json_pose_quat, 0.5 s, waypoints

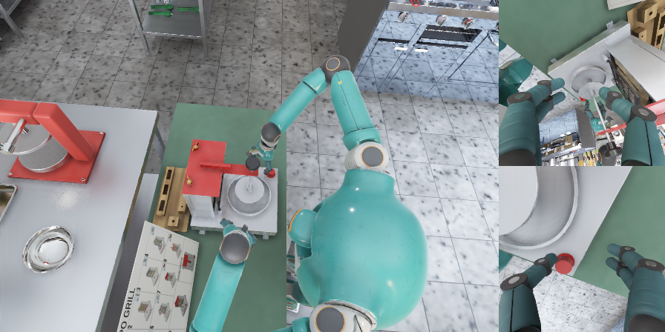R 370 -301 124, 6 1 -100, 71 -70 4, 74, tips 0 -46 146, 12 45 147, -12 45 147. L 342 54 284, 10 -42 -90, 94 -25 22, 50, tips 0 34 146, 12 -33 147, -12 -33 147. Base. Camera 273 290 1174, 12 -47 -88, -94 -34 5
{"right": {"position": [0.370, -0.301, 0.124], "rotation": [0.007, 0.922, 0.386, 0.031], "gripper": 0.074, "thumb": [0.000, -0.046, 0.146], "index": [0.012, 0.045, 0.147], "middle": [-0.012, 0.045, 0.147]}, "left": {"position": [0.342, 0.054, 0.284], "rotation": [0.203, 0.786, 0.577, -0.088], "gripper": 0.050, "thumb": [0.000, 0.034, 0.146], "index": [0.012, -0.033, 0.147], "middle": [-0.012, -0.033, 0.147]}, "base": [0.000, 0.000, 0.000]}

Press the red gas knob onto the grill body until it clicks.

{"right": {"position": [0.431, -0.376, 0.164], "rotation": [0.007, 0.922, 0.386, 0.032], "gripper": 0.079, "thumb": [0.000, -0.049, 0.146], "index": [0.012, 0.048, 0.147], "middle": [-0.012, 0.047, 0.147]}, "left": {"thumb": [0.000, 0.034, 0.145], "index": [0.012, -0.034, 0.147]}}
